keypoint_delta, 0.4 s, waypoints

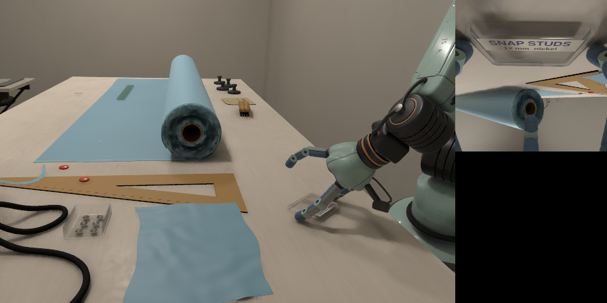R 179 317 681, -51 71 49, -85 -34 -40, 122, tips 0 -72 146, 58 38 148, -58 33 147. Camera 355, 1 33 94, 100 -3 0

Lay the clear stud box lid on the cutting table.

R502488495504501504496498499t500503501i505497499m499500500
